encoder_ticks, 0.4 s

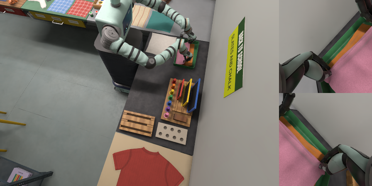R joints 68 20 -62 70 54 -83 89, 606 -16 60, 0 0 -100, 100 0 0, 0, tips 14 32 103, 18 42 103, 3 38 105. L joints 49 35 -40 84 52 -83 69, 606 175 58, 0 0 -100, -100 0 0, 0, tips 14 -33 103, 17 -45 105, 3 -46 104. Torso joints 264. Base. Camera 467 -766 1049, -16 32 -93, 96 29 -6
2823,2280,1342,2845,2661,1107,3063,0,14,32,103,18,42,103,3,38,105,2609,2444,1598,3000,2637,1107,2828,0,14,-33,103,17,-45,105,3,-46,104,264,0,0,2048

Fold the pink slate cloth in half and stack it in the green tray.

2835,2247,1337,2745,2640,1184,3007,0,18,65,84,16,23,92,5,25,96,2629,2418,1588,2912,2613,1174,2783,0,14,-40,100,17,-36,102,4,-45,103,264,0,0,2048
